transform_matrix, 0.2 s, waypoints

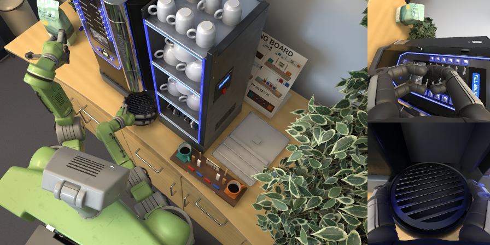R 577 276 41, 88 -10 -47, -11 -99 1, 126, tips 17 -80 143, 18 81 141, -18 86 138, -18 -84 140. L 488 481 519, 80 43 -41, 40 12 91, 0, tips 0 0 147, 18 -11 108, -18 -11 108, -18 11 108. Base. Camera -28 -318 1493, 39 23 -89, 47 -88 -2
right matrix: 0.465 -0.111 0.878 0.577 -0.045 -0.994 -0.102 0.276 0.884 0.008 -0.468 0.041; gripper: 0.126; thumb: 0.017 -0.080 0.143; index: 0.018 0.081 0.141; middle: -0.018 0.086 0.138; ring: -0.018 -0.084 0.140
left matrix: -0.441 0.400 0.803 0.488 0.894 0.116 0.433 0.481 0.080 0.909 -0.409 0.519; gripper: 0.000; thumb: 0.000 0.000 0.147; index: 0.018 -0.011 0.108; middle: -0.018 -0.011 0.108; ring: -0.018 0.011 0.108
base: 0.000 0.000 0.000

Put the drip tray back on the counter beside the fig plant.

right matrix: 0.467 -0.120 0.876 0.571 -0.056 -0.993 -0.106 0.275 0.882 0.001 -0.471 0.052; thumb: 0.019 -0.052 0.150; index: 0.018 0.038 0.150; middle: -0.018 0.049 0.150; ring: -0.018 -0.039 0.150
left matrix: -0.441 0.400 0.804 0.489 0.894 0.115 0.433 0.481 0.081 0.909 -0.408 0.519; thumb: 0.000 0.001 0.147; index: 0.018 -0.012 0.109; middle: -0.018 -0.012 0.108; ring: -0.018 0.012 0.108
